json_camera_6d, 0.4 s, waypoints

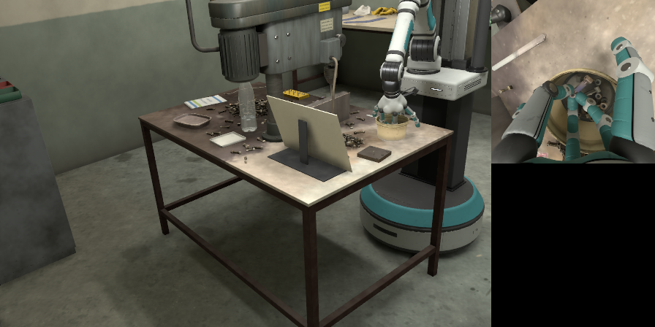R 587 -159 1820, 23 69 68, -57 66 -48, 6, tips 0 -11 146, 89 -29 145, 5 10 146, -7 9 146, -89 -29 145. Base. Camera 728, -9 -90 -42
{"arm": {"position": [0.587, -0.159, 1.820], "rotation": [0.785, 0.280, -0.552, -0.574, 0.662, -0.481], "gripper": 0.006, "thumb": [0.000, -0.011, 0.146], "index": [0.089, -0.029, 0.145], "middle": [0.005, 0.010, 0.146], "ring": [-0.007, 0.009, 0.146], "little": [-0.089, -0.029, 0.145]}, "base": [0.000, 0.000, 0.000]}

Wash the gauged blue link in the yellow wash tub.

{"arm": {"position": [0.577, -0.191, 1.788], "rotation": [0.773, 0.219, -0.596, -0.625, 0.427, -0.653], "gripper": 0.000, "thumb": [-0.001, 0.002, 0.138], "index": [0.089, -0.028, 0.145], "middle": [-0.001, 0.000, 0.140], "ring": [0.000, -0.001, 0.139], "little": [-0.089, -0.029, 0.145]}, "base": [0.000, 0.000, 0.000]}
